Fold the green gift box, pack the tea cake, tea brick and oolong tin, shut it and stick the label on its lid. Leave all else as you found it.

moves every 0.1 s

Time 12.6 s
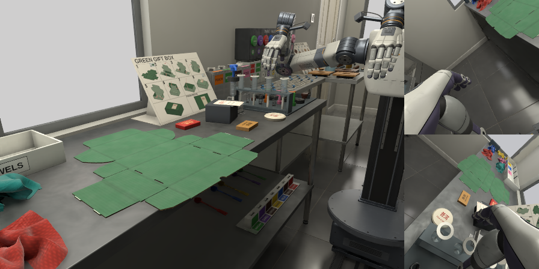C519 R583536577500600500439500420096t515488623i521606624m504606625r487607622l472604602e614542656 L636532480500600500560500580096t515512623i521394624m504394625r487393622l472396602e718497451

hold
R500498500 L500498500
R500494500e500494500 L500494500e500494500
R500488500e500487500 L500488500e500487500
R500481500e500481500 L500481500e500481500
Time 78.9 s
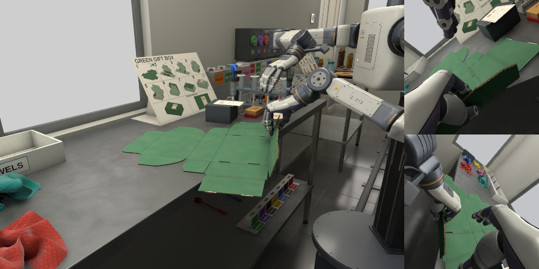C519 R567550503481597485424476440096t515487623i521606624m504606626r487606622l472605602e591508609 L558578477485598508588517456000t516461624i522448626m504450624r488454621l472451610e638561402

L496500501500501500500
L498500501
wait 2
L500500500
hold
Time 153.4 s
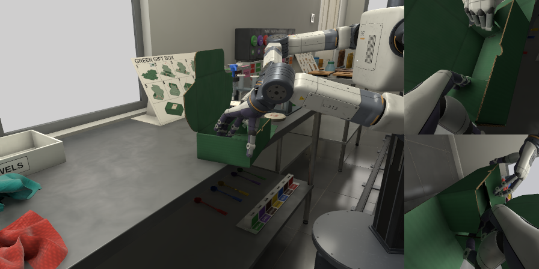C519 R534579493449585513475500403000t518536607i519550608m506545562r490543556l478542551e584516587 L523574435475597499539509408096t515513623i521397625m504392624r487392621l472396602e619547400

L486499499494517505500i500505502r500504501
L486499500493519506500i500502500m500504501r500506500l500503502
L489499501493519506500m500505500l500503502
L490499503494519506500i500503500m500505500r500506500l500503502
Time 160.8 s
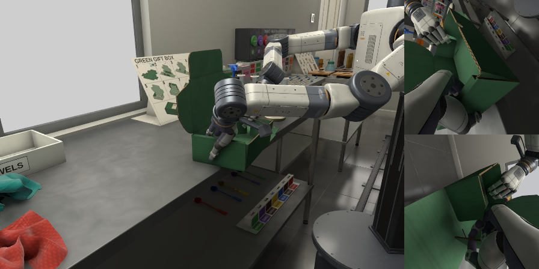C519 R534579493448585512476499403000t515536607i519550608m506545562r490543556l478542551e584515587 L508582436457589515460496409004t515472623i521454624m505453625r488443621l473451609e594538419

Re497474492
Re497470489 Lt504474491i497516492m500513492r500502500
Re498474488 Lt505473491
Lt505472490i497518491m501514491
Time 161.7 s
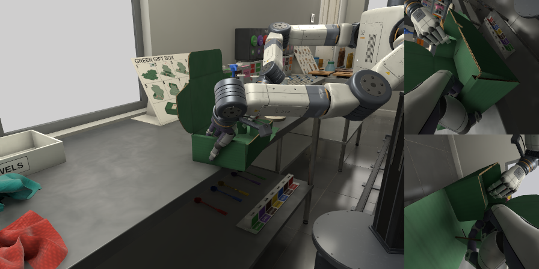C519 R534579493449585513474499404000t515536607i519550608m506545562r490543556l478542551e583505583 L508582436457589515460496409004t514473623i520455624m504453625r488447620l473451609e594538419

R503502494501513500500 L501502508500502500500
R504501495501514500500 L501502511501503500500
R504501497500514500500 L502501513501503500500
R503501499500513500500 L502501515501503500500
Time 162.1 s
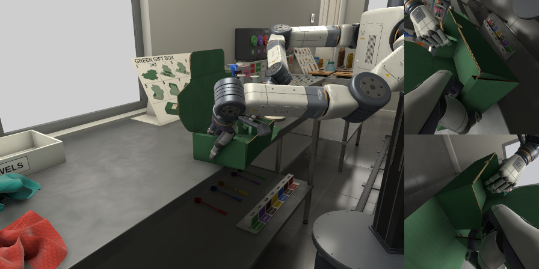C519 R536580491452585523456499410000t515536606i520550608m506545562r490543556l478542551e583507578 L508582439457589516457496410004t515473623i520455624m504454625r488447620l473451609e594539419

R504501504500510500500 L501502517500503500500t506471489
R505501509501506500500 L500502518500503500500
R506502512501504500500 L500501519500503500500
R505502513500503499500 L500501519501503499500
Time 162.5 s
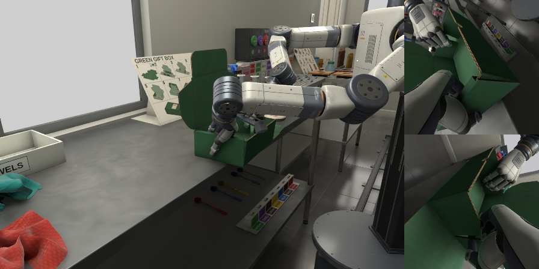C519 R538580494454584528447499415000t515536606i520550608m506545562r490543556l478542551e583507578 L509582445458589517453495412004t515473623i520455624m504454625r488447620l473451609e594541421

R504502513500503499500 L499502519501503499500
R504501512500503500500 L498502519501504500500
R503501512500503500500e500496507 L498502518
R502502512500503500500t503517490 L498502516500503500500e497499505
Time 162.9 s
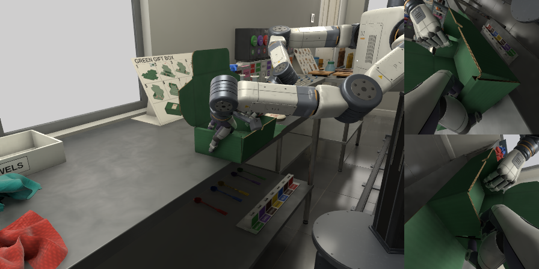C519 R539580499456585529443499418000t515536606i520550608m506545562r490543556l478542551e583507582 L508582452459589520449496414004t515473623i520455624m504454625r488447620l473451609e592541424

R502502510501502499500 L499502515
R501502508501502499500 L499502513501502500500
R500501505 L499502509
R500501503 Lm502514490
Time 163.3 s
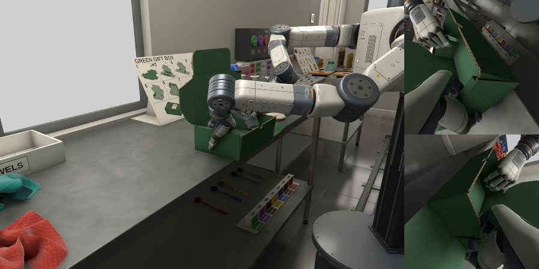C519 R540580502457585531441500419000t515536606i520550608m506545562r490543556l478542551e583506584 L508582456459589521447496415004t515473623i520455624m504454625r488447620l473451609e591541425

L499502503
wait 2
Rt502509495i501492495
Rt500501500i500499500
Rt500498500i500502501
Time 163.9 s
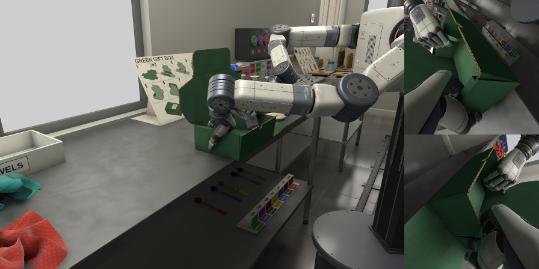C519 R540580503457585531441500419000t516535607i520550609m506545562r490543556l478542551e583506584 L508582456459589521447496415004t515473623i520455624m504454624r488447620l473451609e591541425

Rt499495501i499504501
Rt500490499i498515500m500500502r500499502l500499501
Rt500484500i497520499m500499508r500500504l500499504
Rt501490499i498515499r500499504l500499503
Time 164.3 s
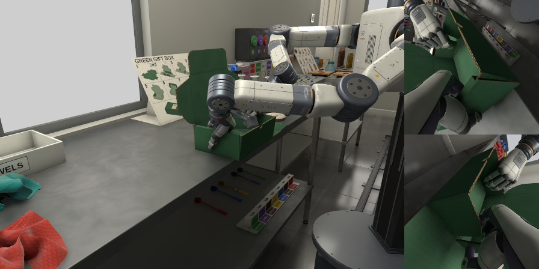C519 R540580503457585531441500419019t515522607i517567608m506544567r490543559l478540554e583506584 L508582456459589521447496415004t515473623i520455624m504454624r488447620l473451609e591541425

Rt501496500i499506499m500500507r500499503l501499505
Rt501503500m500500505r500497504 Lt507471490
Rm500499504r500498504l500500503
Rl500500502
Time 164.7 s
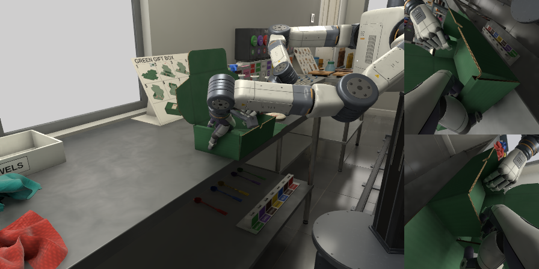C519 R540580503457585531441500419018t516523606i517570608m506543574r490540564l478540558e583506584 L508582456459589521447496415004t515473624i520455624m504454624r488447620l473451609e591541425

Rm500500501r500500502
Rr500500502
Rl501500501
R502496498 L499502500502500502500
R506487495 L498502497504501506500
R510479492 L498502494506501509500i498517491m502515490
